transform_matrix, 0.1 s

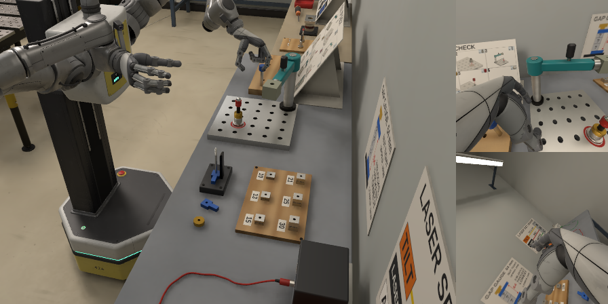R 493 -406 1187, 99 13 -3, 13 -99 8, 104, tips 9 -10 133, 25 112 135, 7 113 135, -11 113 131. L 618 46 996, 11 -47 -88, -98 -22 -1, 37, tips 13 -14 127, 16 -87 128, 7 -47 80, -11 -44 71. Base. Camera 844 -1266 1621, -19 78 -60, 97 24 0
right matrix: 0.021 0.129 0.991 0.493 0.079 -0.989 0.127 -0.406 0.997 0.076 -0.031 1.187; gripper: 0.104; thumb: 0.009 -0.010 0.133; index: 0.025 0.112 0.135; middle: 0.007 0.113 0.135; ring: -0.011 0.113 0.131
left matrix: 0.188 -0.976 0.111 0.618 -0.856 -0.219 -0.468 0.046 0.481 -0.007 -0.876 0.996; gripper: 0.037; thumb: 0.013 -0.014 0.127; index: 0.016 -0.087 0.128; middle: 0.007 -0.047 0.080; ring: -0.011 -0.044 0.071
base: 0.000 0.000 0.000

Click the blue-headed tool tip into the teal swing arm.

right matrix: 0.022 0.127 0.992 0.493 0.079 -0.989 0.125 -0.406 0.997 0.076 -0.032 1.188
left matrix: 0.283 -0.945 0.166 0.621 -0.821 -0.328 -0.467 0.099 0.496 -0.004 -0.869 0.992; index: 0.017 -0.087 0.128; middle: 0.007 -0.047 0.079
